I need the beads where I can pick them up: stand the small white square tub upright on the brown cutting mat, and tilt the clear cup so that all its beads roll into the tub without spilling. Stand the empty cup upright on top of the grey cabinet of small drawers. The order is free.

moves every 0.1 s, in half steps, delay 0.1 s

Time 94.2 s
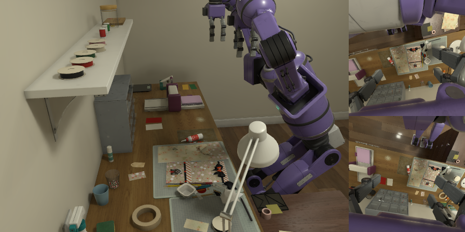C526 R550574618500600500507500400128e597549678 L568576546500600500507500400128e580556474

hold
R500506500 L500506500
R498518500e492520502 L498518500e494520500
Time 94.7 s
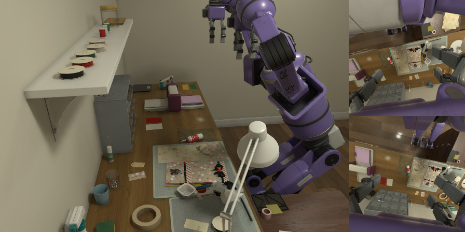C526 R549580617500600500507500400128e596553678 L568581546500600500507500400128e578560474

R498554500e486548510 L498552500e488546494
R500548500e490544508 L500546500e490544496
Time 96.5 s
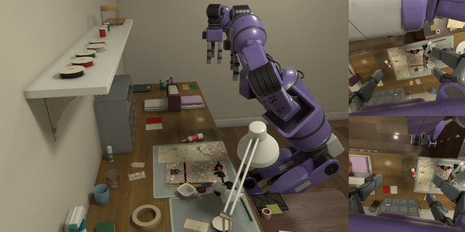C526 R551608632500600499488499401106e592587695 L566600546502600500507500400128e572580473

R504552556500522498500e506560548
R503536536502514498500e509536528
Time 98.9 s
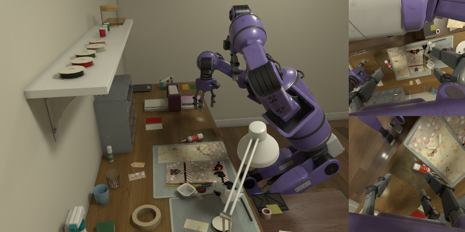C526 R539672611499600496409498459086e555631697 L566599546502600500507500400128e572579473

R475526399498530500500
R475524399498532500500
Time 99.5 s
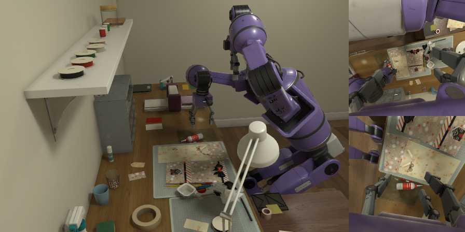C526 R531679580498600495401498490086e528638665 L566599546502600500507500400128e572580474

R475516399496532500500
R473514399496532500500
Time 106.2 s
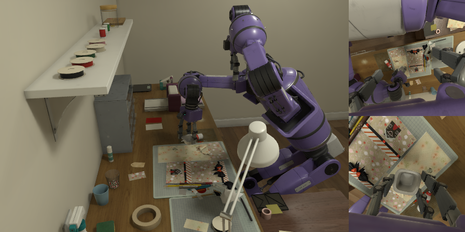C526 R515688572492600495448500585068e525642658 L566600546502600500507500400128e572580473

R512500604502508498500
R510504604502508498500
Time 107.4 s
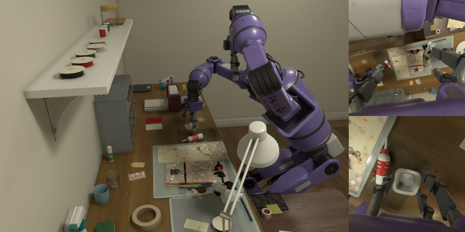C526 R521706626493600497461500592068e563634703 L566600546502600500507500400128e572580473

R500524504
R500516500500500500516
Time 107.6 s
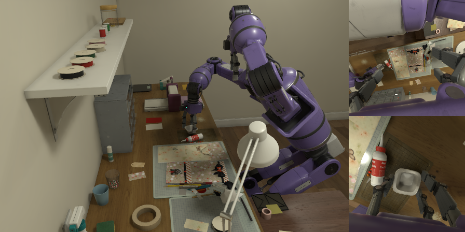C526 R520708626492600497461500592068e563635703 L566600546502600500507500400128e572580473

hold
hold
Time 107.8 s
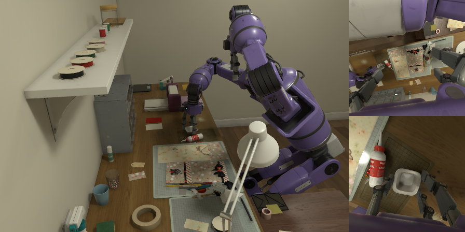C526 R521709626492600497461500592069e563636703 L566599546502600500507500400128e572580473

hold
R500500500
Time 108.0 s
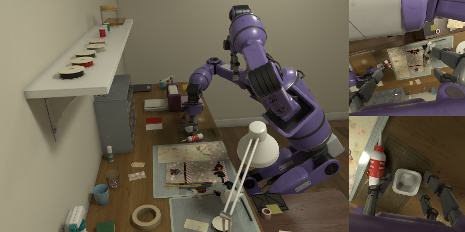C526 R520709626492600497461500592084e563636703 L566600546502600500507500400128e572580473

hold
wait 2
R498484498
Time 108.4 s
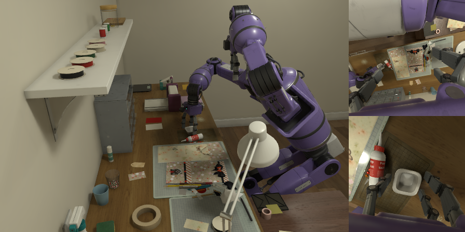C526 R521709626493600497461500592084e563636703 L566600546502600500507500400128e572580473

R498464496500500502500
R492446488498500504500e498476498
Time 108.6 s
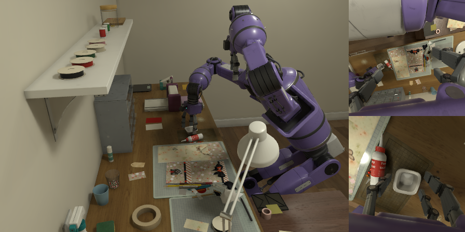C526 R520705626492600497461500592084e563635703 L566600546502600500507500400128e572580473

R485436476496500506500
R475432459494502510500
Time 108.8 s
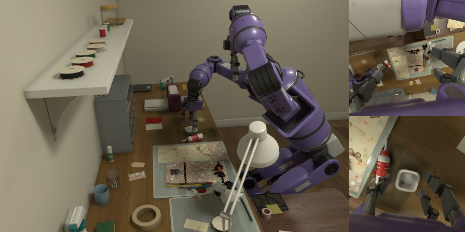C526 R519698623489599495461500592084e562632702 L566600546502600500507500400128e572580474

R466434443492502512500
R456444431490502514500
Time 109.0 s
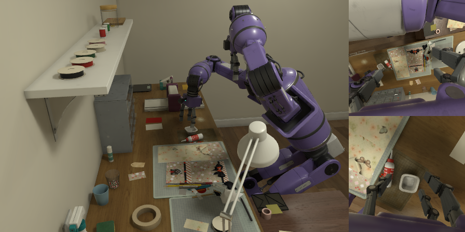C526 R515690617484599493462501592084e558632699 L566599546502600500507500400128e572580474

R449456420489502516500
R445468412489502518500
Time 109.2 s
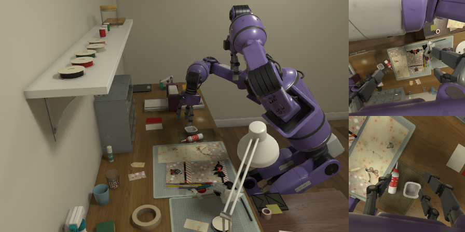C526 R509685609479597489462502593084e551634694 L566599546502600500507500400128e572580474

R441476410489502518500e438514442
R441482410489502518500e442518440
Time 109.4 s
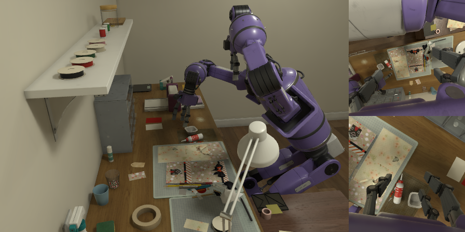C526 R503682598472595485463504593084e544636688 L566599546502600500507500400128e572580474

R441486410489500520500e446522438
R439492408489500520500e450524436
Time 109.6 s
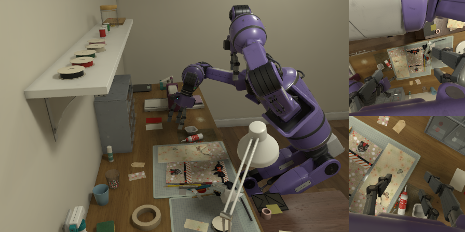C526 R495680586464591481463505593084e538639681 L566600546502600500507500400128e572580474

R437494408489502518500e454522434
R437496410487502518500e460522433
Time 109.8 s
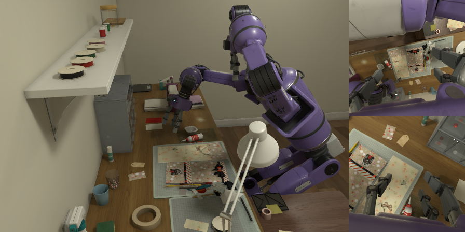C526 R490680578459589478463506593084e532641673 L566599546502600500507500400128e572579473

R437498410487502520500e464524433
R437502410489502520500e468524435
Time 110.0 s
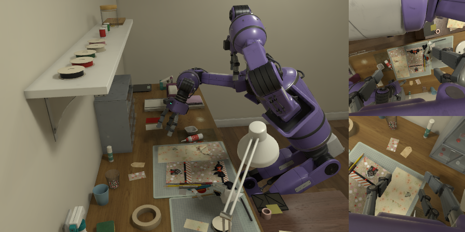C526 R483679568453585474463508593084e528643665 L566600546502600500507500400128e572580473

R435504412489502520500
R435506412489502520500
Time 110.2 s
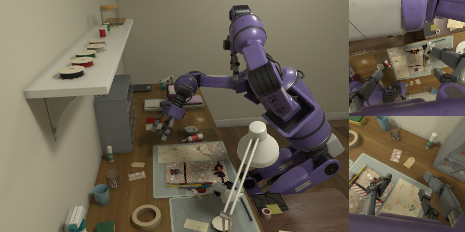C526 R475680558447580472463509593084e525646657 L566599546502600500507500400128e572580473

R435510412489502520500
R433514414487502520500
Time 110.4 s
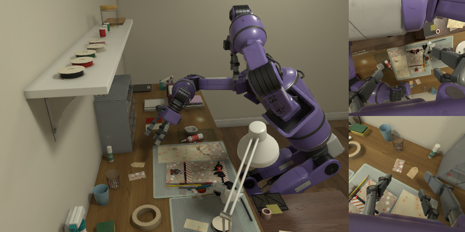C526 R467681546440574468464510593084e522649648 L566599546502600500507500400128e572580473

R431516416487502518500
R429522420489502518500
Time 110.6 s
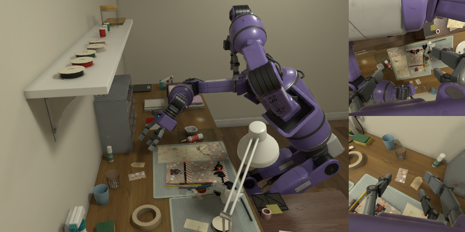C526 R459683536436568465464513592084e521652640 L566600546502600500507500400128e572580473

R429526424489502520500e496528432
R434532434489502518500e500528440
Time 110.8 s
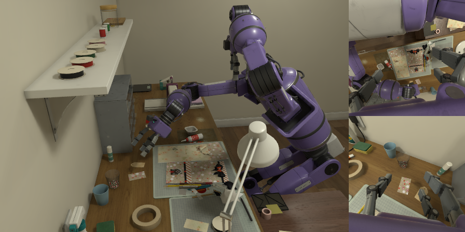C526 R453685530432564464464513592084e520655632 L566599546502600500507500400128e572580473

R440530446491502516500
R453530462492500514500
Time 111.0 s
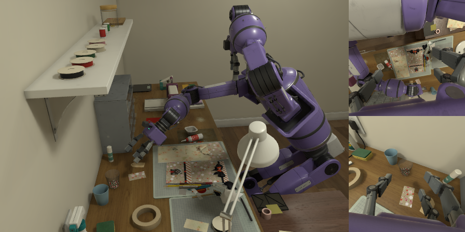C526 R445689522427557462463515592084e520658625 L566600546502600500507500400128e572580473

R467524475494500510500
R482516489496500506500
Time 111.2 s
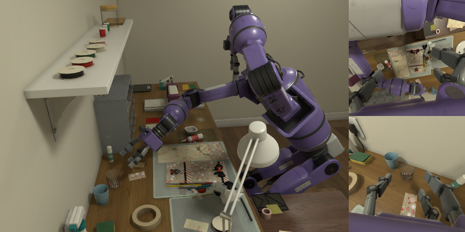C526 R443691520426555461463515592084e521660622 L566600546502600500507500400128e572580473

hold
hold
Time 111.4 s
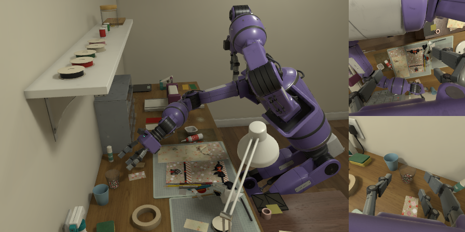C526 R442691520425554461463515591084e521661621 L566600546502600500507500400128e572580473

hold
hold
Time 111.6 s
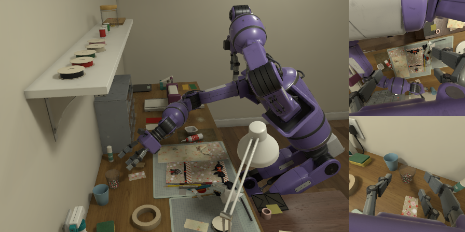C526 R442691520425554461463515591084e521661622 L566600546502600500507500400128e572580473

hold
R490510496500498504500
R480520493498496506500
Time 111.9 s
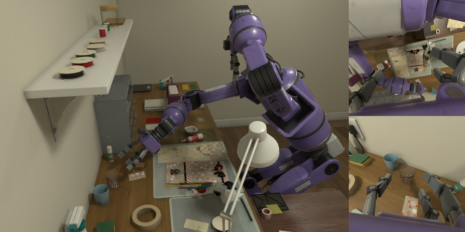C526 R441692519425553460462515591084e521662621 L566599546502600500507500400128e572580473

R472530487496494508500
R463534483494494510500
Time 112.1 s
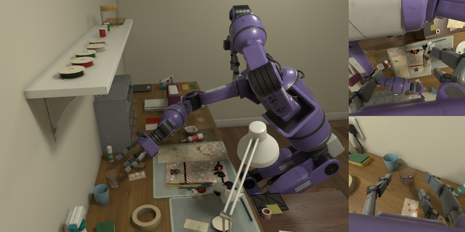C526 R437696517424549457459515590084e522664620 L566600546502600500507500400128e572580473

R459538479496494508500
R457534477498494506500
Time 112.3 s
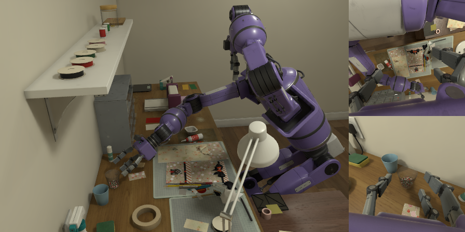C526 R432701515424547455456515589084e523666616 L566600546502600500507500400128e572580473

R463524479498496504500
R471518483
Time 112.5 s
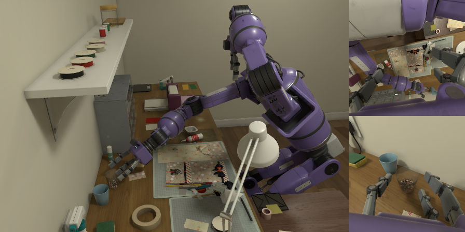C526 R429703513424546454455515588084e524667611 L566600546502600500507500400128e572580473

R480510489498500502500
R488506492
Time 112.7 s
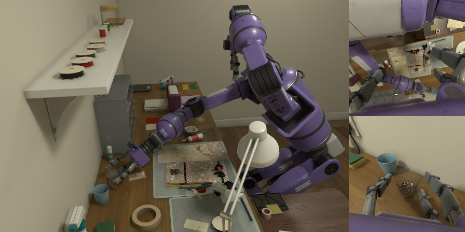C526 R426704512424545453455515588084e524667607 L566600546502600500507500400128e572580473

R494504496
hold
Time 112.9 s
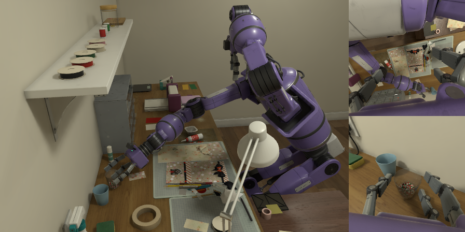C526 R426704511424545453455515588084e525667606 L566600546502600500507500400128e572580473

hold
R500498500500500500476
hold
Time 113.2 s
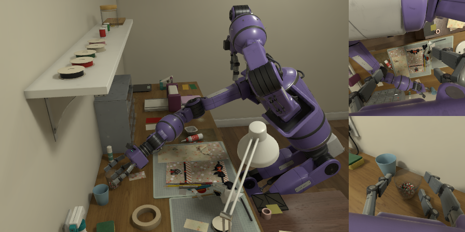C526 R426704511424545453455515588084e525667606 L566600546502600500507500400128e572580473

R500500500
hold
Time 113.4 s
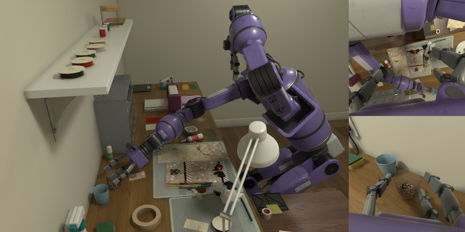C526 R426704511424545453455515588065e525667606 L566600546502600500507500400128e572580473

hold
hold
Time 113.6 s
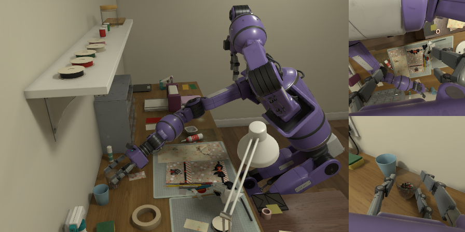C526 R426704511424545453455515588063e525667606 L566600546502600500507500400128e572580473

R500498500
R502492500
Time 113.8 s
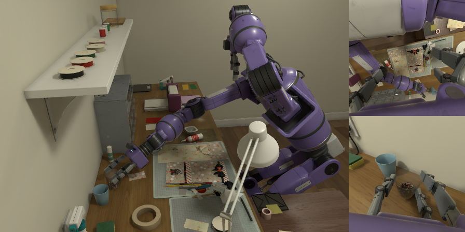C526 R426704511424545453455515588062e525667606 L566600546502600500507500400128e572580473

R504482502
R508472506e491484520
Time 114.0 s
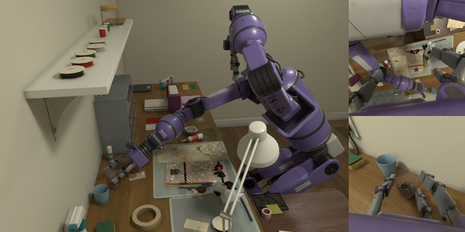C526 R426703511424545453455515588062e524666607 L566600546502600500507500400128e572580473

R514464512
R520462513
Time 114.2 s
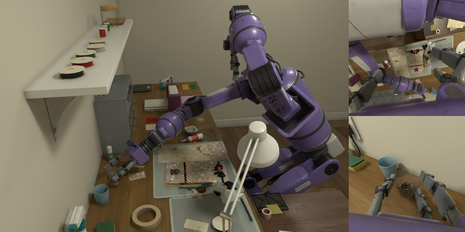C526 R428697513424545453455515588062e523664611 L566600546502600500507500400128e572580473

R525464515
R522472513
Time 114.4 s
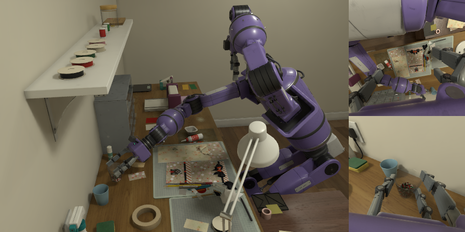C526 R431694515424545453455515588062e522663615 L566600546502600500507500400128e572580473

R518480511
R510490508
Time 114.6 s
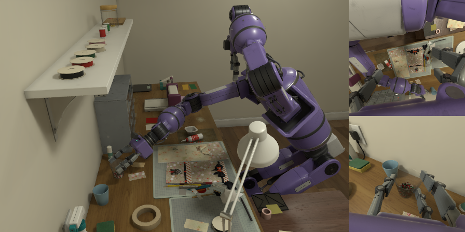C526 R433692516424545453455515588062e522663618 L566600546502600500507500400128e572580473

R504498502
hold
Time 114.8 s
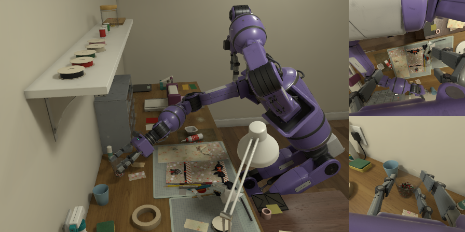C526 R433692516424545453455515588062e522663618 L566600546502600500507500400128e572580473

hold
R514496512500506496500
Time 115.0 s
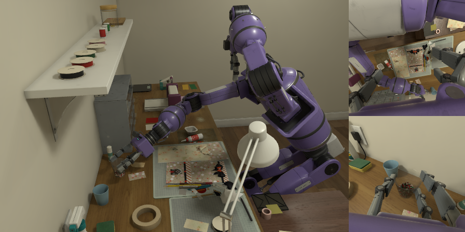C526 R434692516424545454455515588062e522663618 L566600546502600500507500400128e572580473

R531492525500512492500
R545488538498516488500
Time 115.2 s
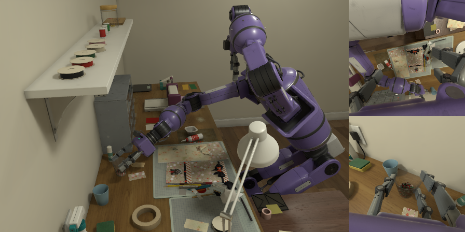C526 R437691519423547457459517590062e522663621 L566600546502600500507500400128e572580473

R558488550495520482500e500496546
R566490562495524480500e500494550
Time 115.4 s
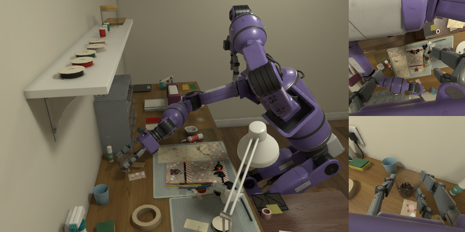C526 R445689526423552463470522593063e522663626 L566599546502600500507500400128e572580473

R572490570495526478500
R575492574495526476500
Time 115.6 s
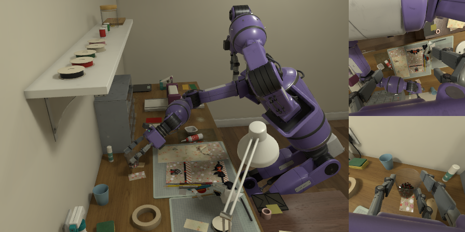C526 R453688534424558469481526595063e522663632 L566600546502600500507500400128e572580473

R573494576495528476500
R571496578497528476500
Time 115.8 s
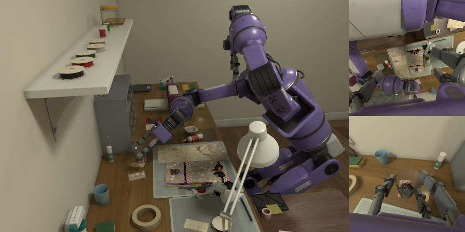C526 R459688540426562474490528595063e523663637 L566600546502600500507500400128e572580473

R571498578497528476500e505494542
R571500580495528476500
